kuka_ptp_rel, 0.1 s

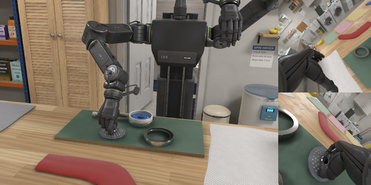R joints 97 33 -121 79 65 -43 66, 660 -195 20, 0 0 -100, 100 -4 0, 10, tips 15 22 91, 15 54 92, 5 36 56, -8 34 51, -17 33 46. L joints 141 37 -120 98 99 -68 56, 547 154 334, 0 0 -100, -100 0 0, 81, tips 13 10 103, 18 -89 104, 3 -90 105, -11 -90 102, -24 -88 86. Torso joints 695. Camera 1423 20 446, -93 -15 -33, -17 99 2

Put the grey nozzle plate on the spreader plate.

R: PTP_REL {A1 0.79, A2 0.36, A3 0.26, A4 0.72, A5 0.48, A6 -0.71, A7 -0.35}
R: GRIP(0.0)
R: SET_middle({middle_x 0.0, middle_y 0.0, middle_z -1.6})
L: PTP_REL {A1 0.04, A2 0.04, A3 0.00, A4 0.07, A5 -0.01, A6 -0.01, A7 0.03}
